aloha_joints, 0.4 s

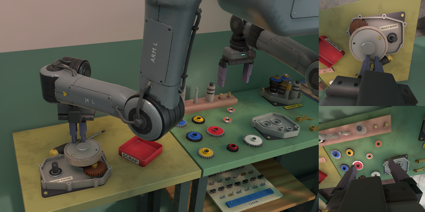R joints 0 -2 -1 101 -9 -101 10, 428 -221 156, 0 0 -100, 0 -100 0, 94. L joints -1 -1 31 92 -75 -90 -157, 358 351 91, 0 0 -100, 36 93 0, 14. Torso joints 646. Base. Camera -480 511 682, 78 -38 -50, -41 -91 5
[-0.021, -0.017, 0.548, 1.601, -1.308, -1.577, -2.746, 0.15, -0.007, -0.030, -0.009, 1.759, -0.164, -1.755, 0.170, 1.00, 0.646, 0.000, 0.000, 0.000]

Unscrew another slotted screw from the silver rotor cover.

[-0.021, -0.015, 0.548, 1.597, -1.317, -1.572, -2.754, 0.00, -0.007, -0.030, -0.009, 1.759, -0.164, -1.755, 0.170, 1.00, 0.646, 0.000, 0.000, 0.000]
